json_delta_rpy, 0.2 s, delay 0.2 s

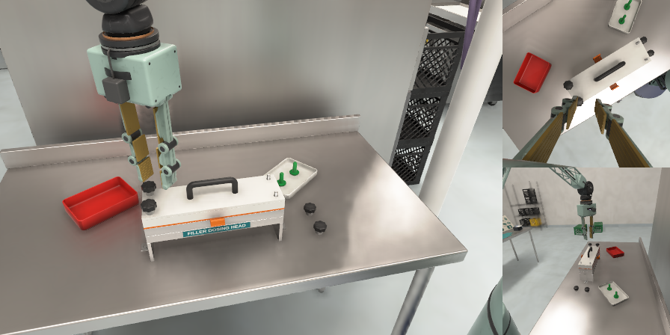R 715 -383 1084, -2 0 -100, -77 64 2, 45. Base. Camera 674 233 1505, -19 -80 -57, -97 23 1

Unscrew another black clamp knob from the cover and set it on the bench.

{"arm": {"position": {"x": 2.1, "y": 0.2, "z": -9.1}, "rotation": {"roll": -0.1, "pitch": 0.1, "yaw": -1.0}}}
